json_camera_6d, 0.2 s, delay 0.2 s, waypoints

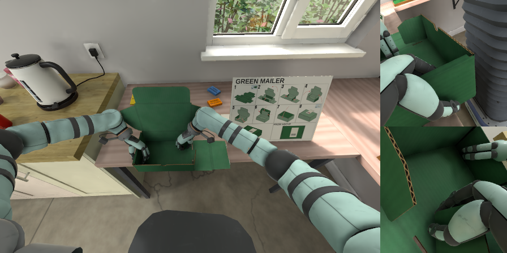R -22 98 657, 5 59 80, -97 22 -10, 10, tips 14 29 104, 18 52 104, 4 50 104. L -217 148 602, -2 94 35, -100 -3 3, 17, tips 13 -24 105, 18 -54 105, 4 -54 105. Base. Head 4 46. Camera 1406, 0 -63 -78
{"right": {"position": [-0.022, 0.098, 0.657], "rotation": [0.236, 0.775, -0.586, -0.971, 0.220, -0.100], "gripper": 0.010, "thumb": [0.014, 0.029, 0.104], "index": [0.018, 0.052, 0.104], "middle": [0.004, 0.050, 0.104]}, "left": {"position": [-0.217, 0.148, 0.602], "rotation": [-0.041, 0.345, -0.938, -0.999, -0.032, 0.032], "gripper": 0.017, "thumb": [0.013, -0.024, 0.105], "index": [0.018, -0.054, 0.105], "middle": [0.004, -0.054, 0.105]}, "base": [0.000, 0.000, 0.000], "head": [0.073, 0.807]}

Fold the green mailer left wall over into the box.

{"right": {"position": [-0.019, 0.102, 0.666], "rotation": [0.233, 0.778, -0.583, -0.970, 0.228, -0.084], "gripper": 0.010, "thumb": [0.013, 0.030, 0.103], "index": [0.017, 0.053, 0.105], "middle": [0.004, 0.050, 0.105]}, "left": {"position": [-0.217, 0.148, 0.603], "rotation": [-0.041, 0.344, -0.938, -0.999, -0.031, 0.032], "gripper": 0.017, "thumb": [0.012, -0.024, 0.105], "index": [0.018, -0.054, 0.105], "middle": [0.004, -0.054, 0.105]}, "base": [0.000, 0.000, 0.000], "head": [0.073, 0.807]}
